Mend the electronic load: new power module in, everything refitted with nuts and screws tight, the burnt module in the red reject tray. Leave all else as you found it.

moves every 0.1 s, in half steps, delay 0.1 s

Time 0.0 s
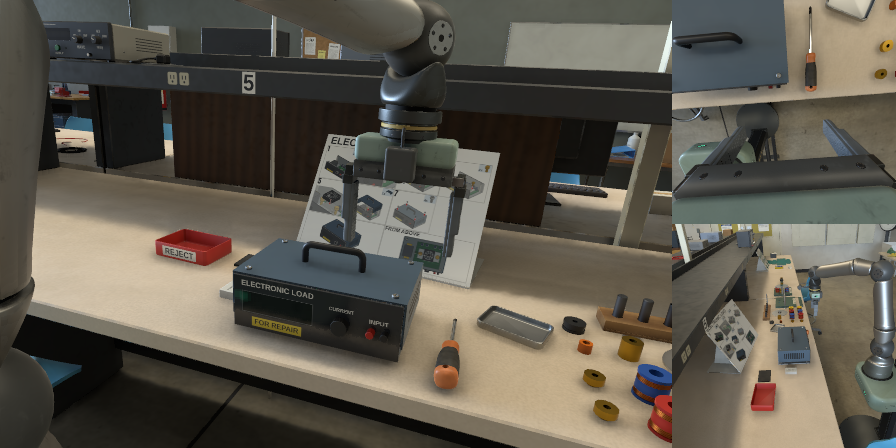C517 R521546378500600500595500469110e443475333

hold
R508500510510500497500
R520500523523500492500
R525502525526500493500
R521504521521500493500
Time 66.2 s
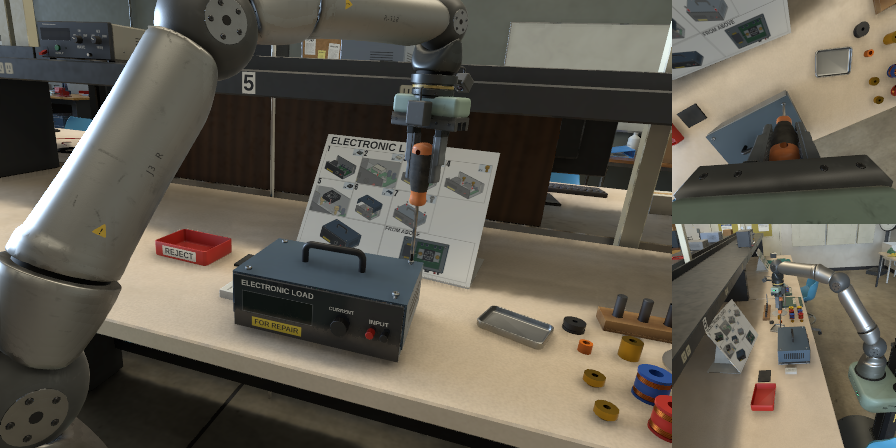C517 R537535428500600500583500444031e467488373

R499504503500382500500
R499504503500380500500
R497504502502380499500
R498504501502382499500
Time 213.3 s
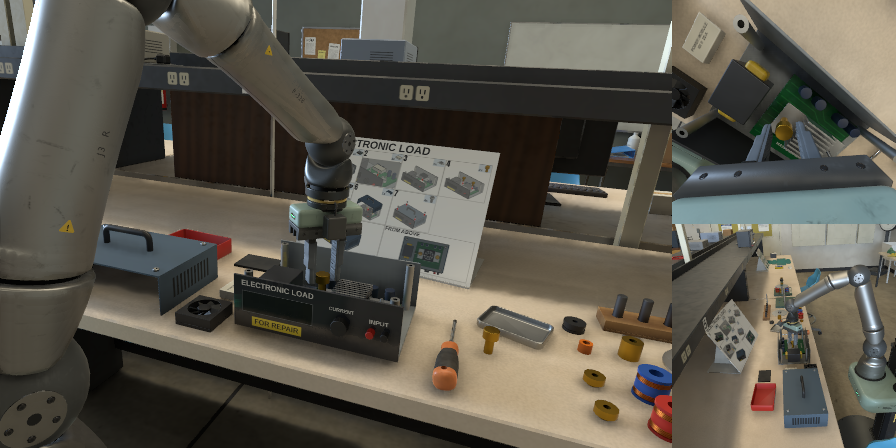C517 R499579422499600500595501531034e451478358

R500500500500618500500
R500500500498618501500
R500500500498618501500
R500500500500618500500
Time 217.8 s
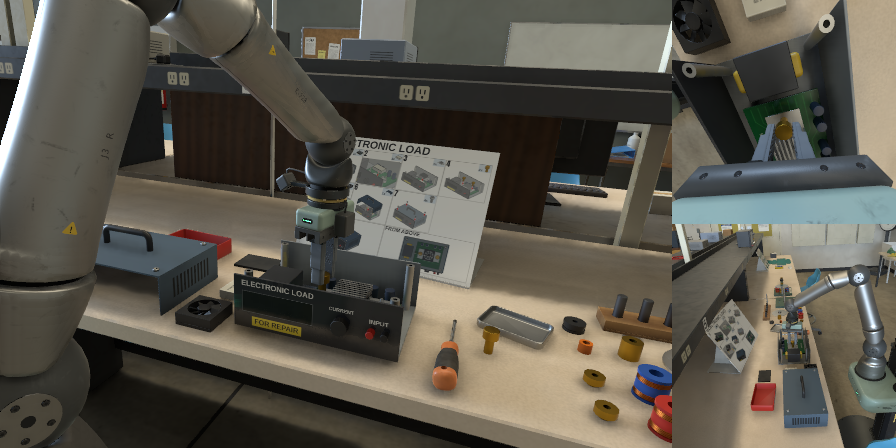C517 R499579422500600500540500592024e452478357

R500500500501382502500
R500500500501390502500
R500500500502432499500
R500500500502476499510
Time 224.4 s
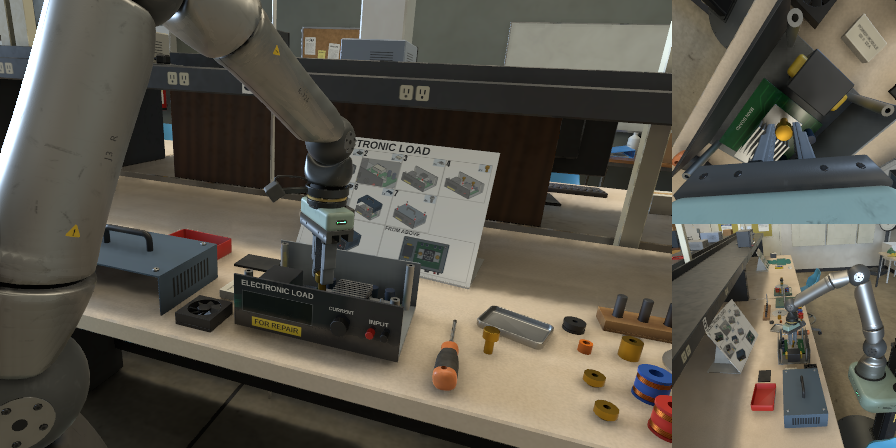C517 R499579422499600499456500590024e454479356

hold
hold
R499500498500508500500
R499500498500550500500
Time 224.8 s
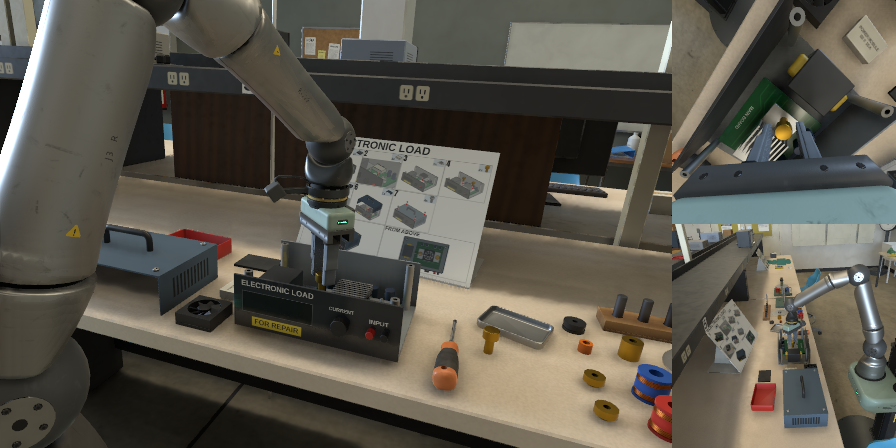C517 R499579422500600500456500590034e454479356

R500500500500594500500
R501500502500614500500
R500500500500618500500
R500500500500618500500
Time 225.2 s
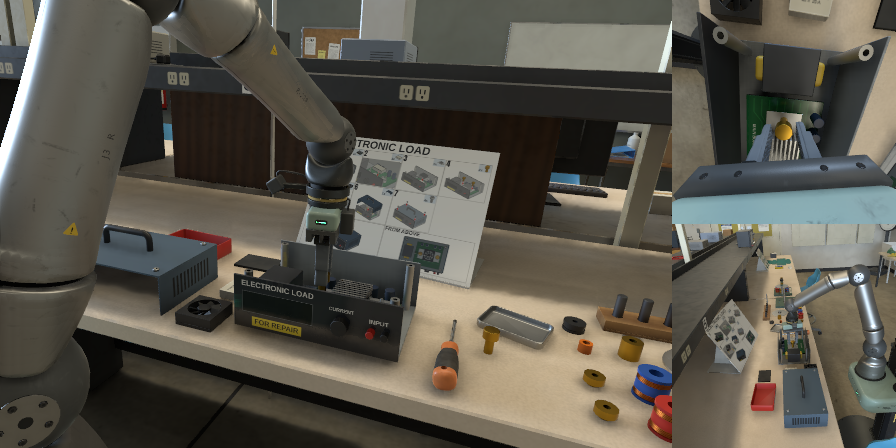C517 R499579422499600500524500597034e453478357

R500500500500618500500
R500500500500618500500
R500500500498618501500
R500500500498618501500
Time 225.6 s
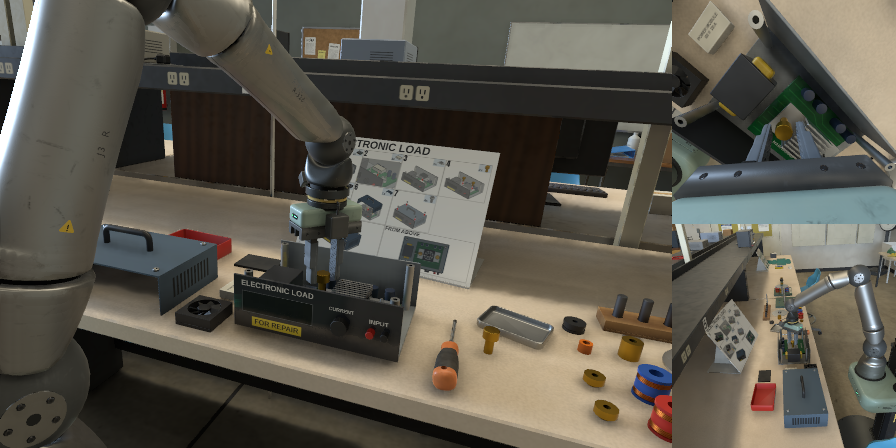C517 R499579422500600500591500542034e451478358

R500500500500618500500
R498500501500618500500
R500500500498616501500e499500503
R500500500498618501500
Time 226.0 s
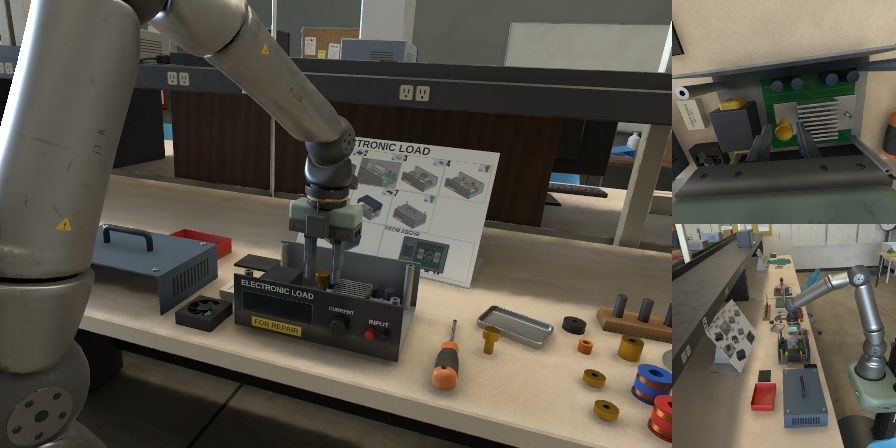C517 R499579422499600500589501455034e449478359

R500500500500618500500
R498500501500616500500
R500500500500618500500
R500500500500618500500
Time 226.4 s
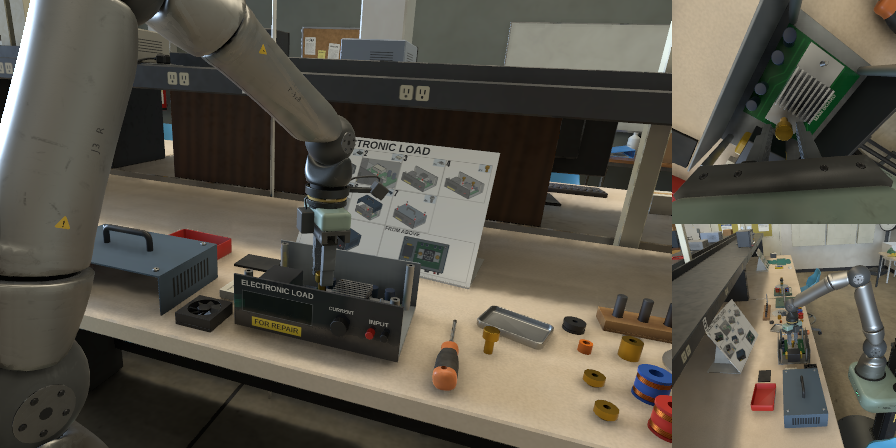C517 R499579422499600500521500402034e449478360

R500500500498618501500
R502500499498618501500
R500500500500618500500
R498500501500618500500
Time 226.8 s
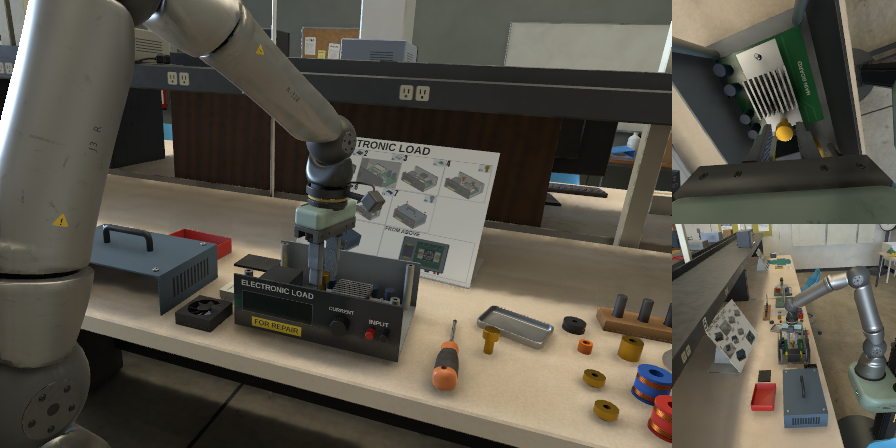C517 R499579422499600500436499423034e447478361

R500500500500618500500
R500500500499616498500
R500500500500608500500
R500500500500568500500
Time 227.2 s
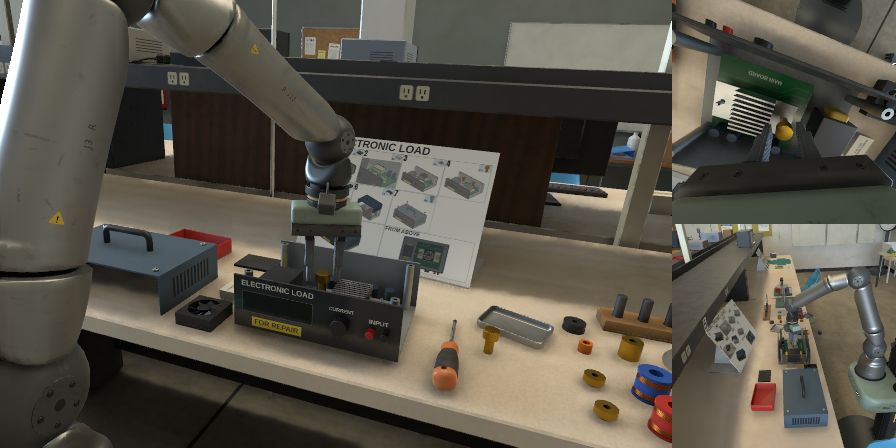C517 R499579422500600500400500501034e445478362

R502500499500524500466
R500500500
hold
hold
hold
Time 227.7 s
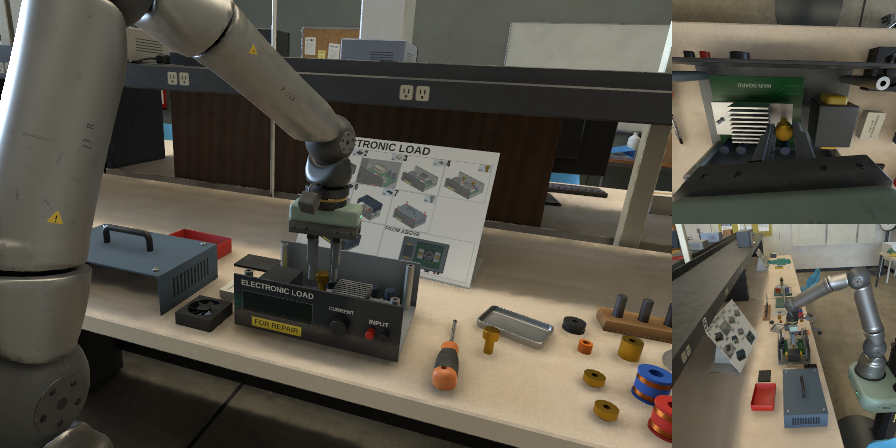C517 R499579422500600500402499521024e444478363

hold
R500500500500450500500
R500500500500400500500
R500500500500384500500
R500500500500384500500
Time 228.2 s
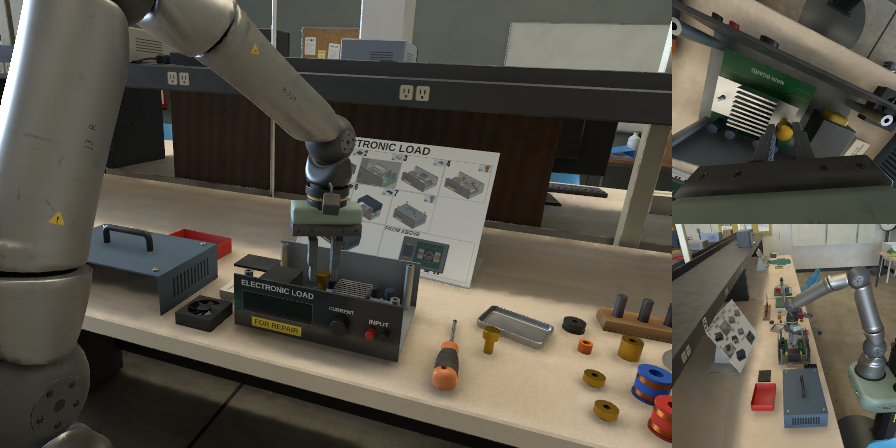C517 R499579422500600500404500473024e445478362

R500500500500382500500
R500500500500382500500
R500500500500382500500
R500500500500382500500
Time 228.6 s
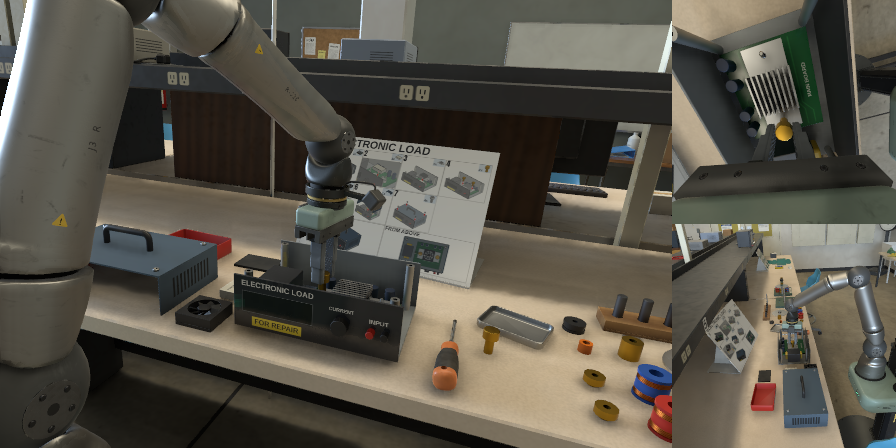C517 R499579422500600500461500408024e447478361

R500500500500382500500
R500500500501382502500
R500500500501382502500
R500500500503382501500
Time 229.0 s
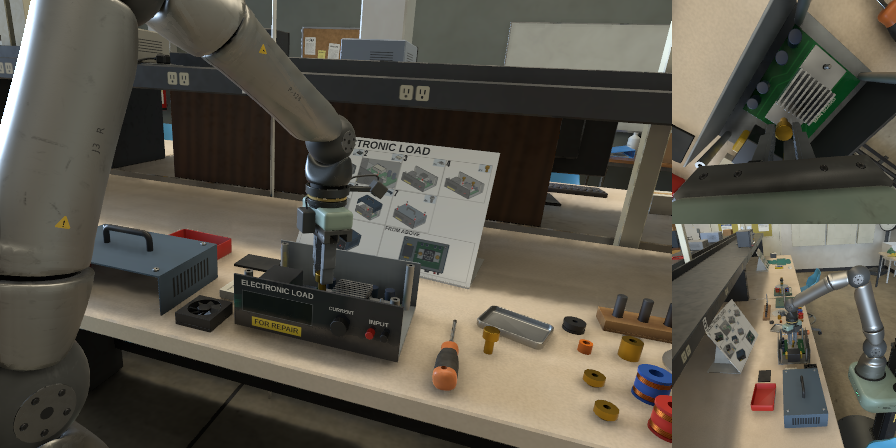C517 R499579422500600499548500412024e448478360

R500500500503382501500
R500500500500382500500
R500500500500382500500
R500500500501384502500
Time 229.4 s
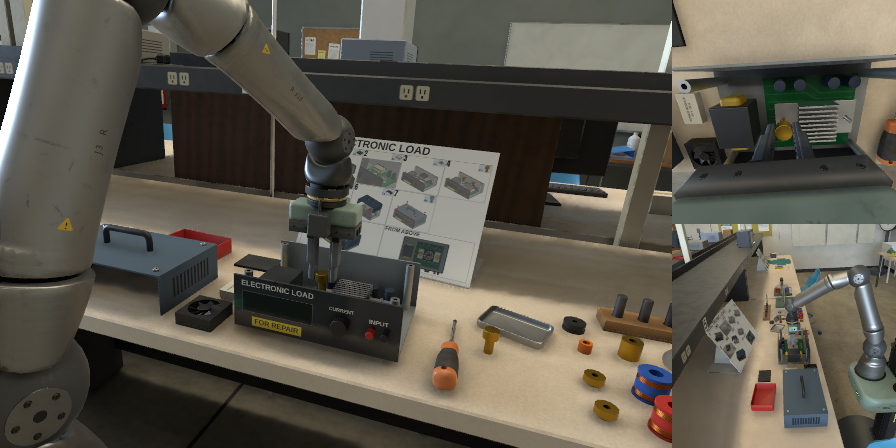C517 R499579422500600500598500482024e450478359

R500500500501384502500
R500500500500382500500
R500500500500382500500
R500500500501382502500
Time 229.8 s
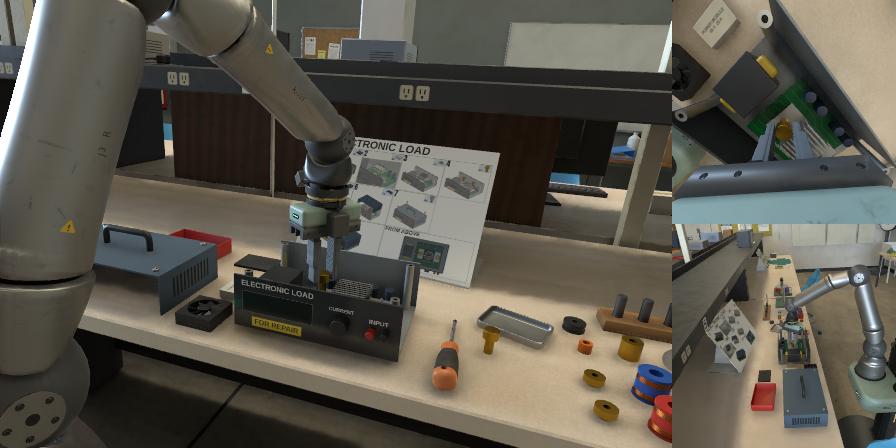C517 R499579422500600500575500566024e451478358

R500500500501382502500
R500500500500382500500
R500500500500382500500
R500500500500390500500e515500489
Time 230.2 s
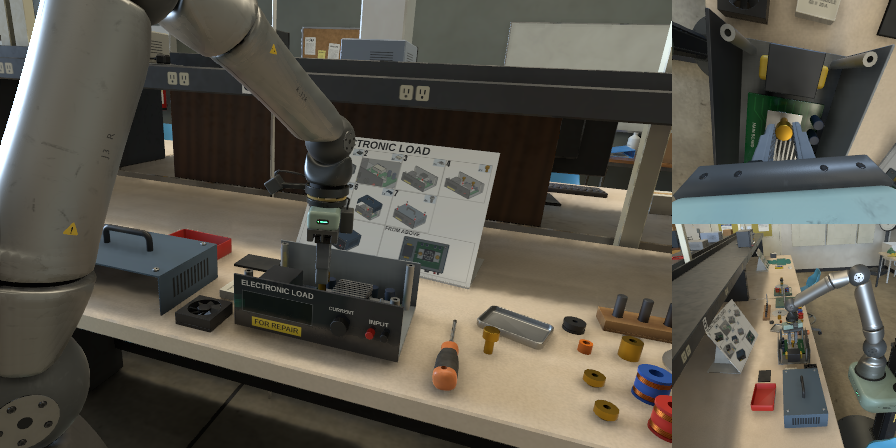C517 R499579422500600500496500600024e453478356

R500500500500432500500
R500500500501476502510
hold
hold
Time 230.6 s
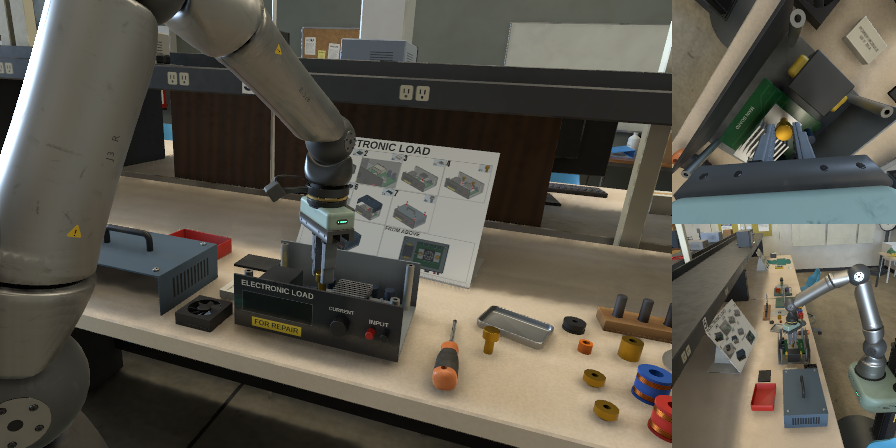C517 R499579422499600500455500590034e455478355

hold
R500500500500508500500
R500500500500550500500
R500500500500594500500
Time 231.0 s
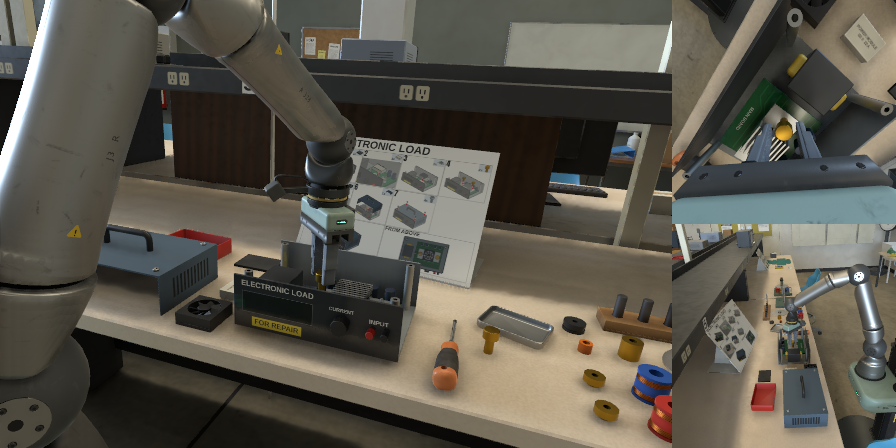C517 R499579422499600500462500593034e455478355

R500500500499614498500
R500500500499618498500
R500500500500618500500
R502500499500618500500
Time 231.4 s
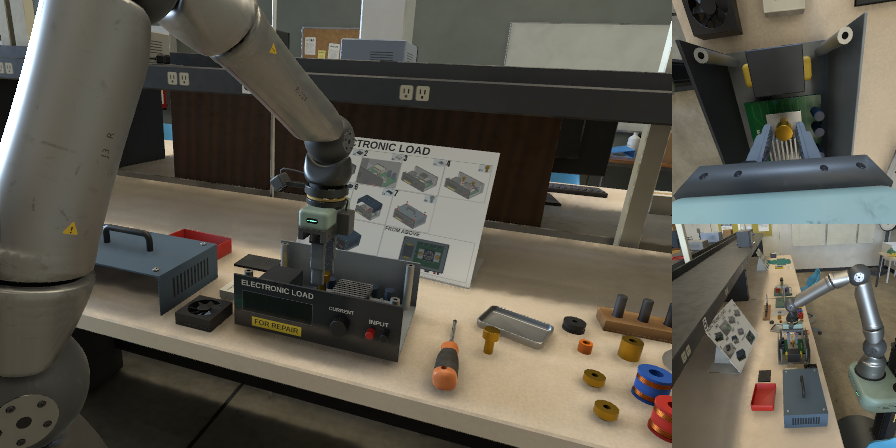C517 R499579422500600500545500589034e453478356

R501500502498618501500
R501500502500618500500
R500500500500618500500
R499500498500618500500
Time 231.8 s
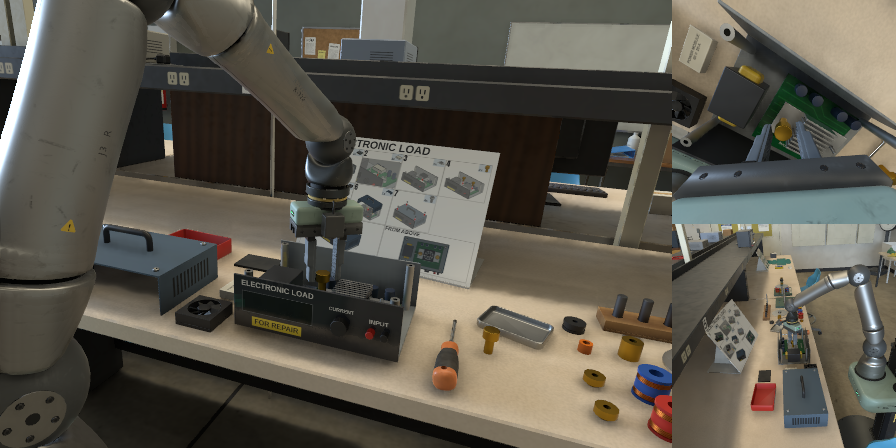C517 R499579422500600500598500520034e452478358

R500500500500618500500
R500500500498618501500
R500500500498618501500
R500500500500618500500
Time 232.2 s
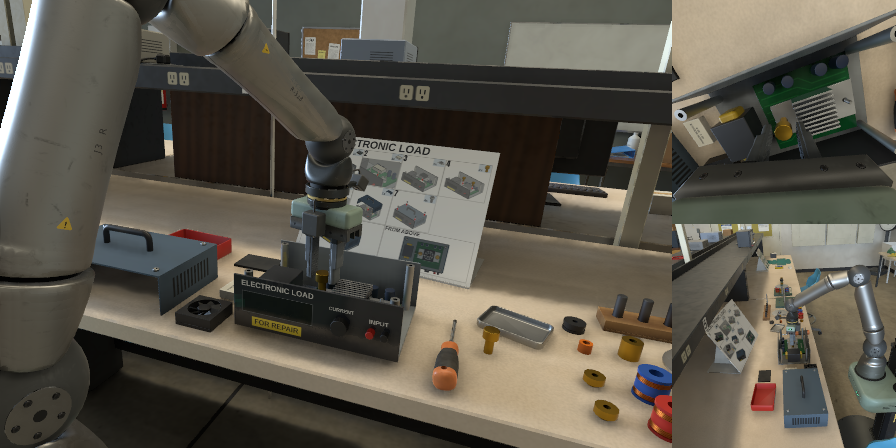C517 R499579422499600500577500436034e450478359

R500500500500618500500
R500500500500616500500
R500500500500618500500
R500500500500618500500
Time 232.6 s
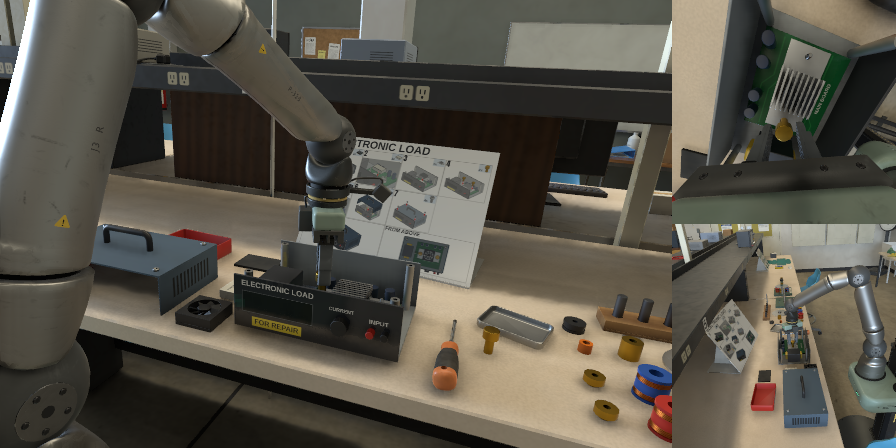C517 R499579422500600500498500400034e448478360

R500500500500618500500
R500500500500618500500
R498500501500616500500
R500500500498616501500
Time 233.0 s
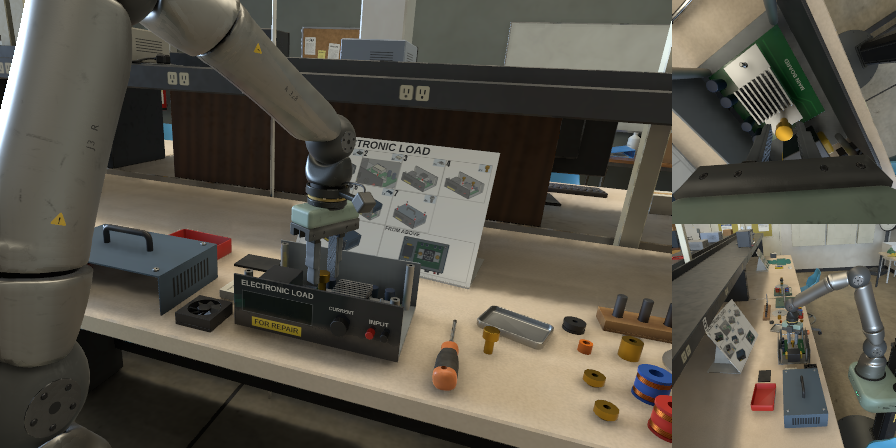C517 R499579422500600500421500439034e446478361

R500500500498618501500
R500500500500610500500
R500500500500568500500
R500500500500524500466
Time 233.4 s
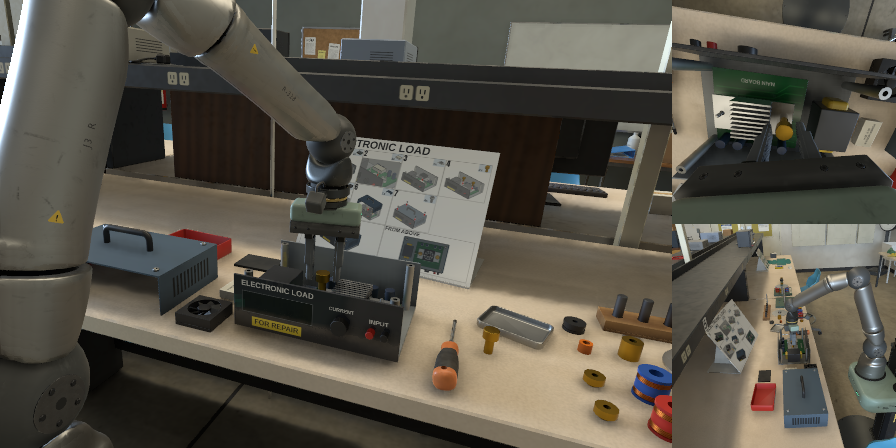C517 R499579422499600500401499517034e445478363

hold
hold
hold
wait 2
R500500500499450498500
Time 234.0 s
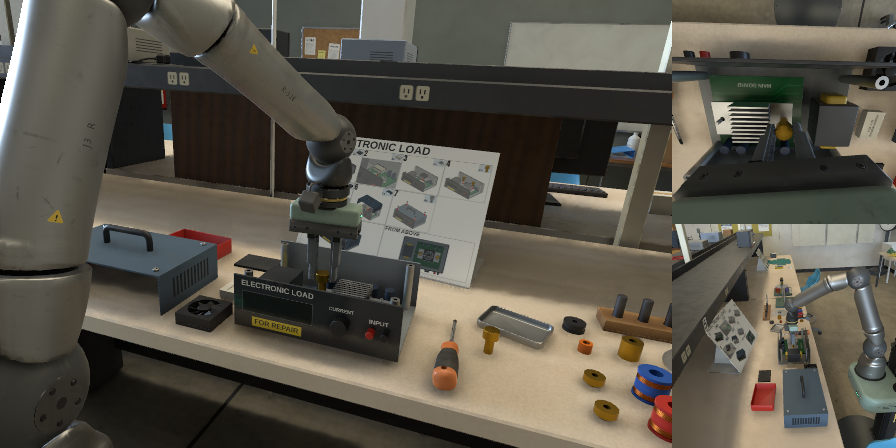C517 R499579422499600500402499521024e445478363

R500500500500400500500
R500500500502384499500
R500500500502382499500
R500500500500382500500
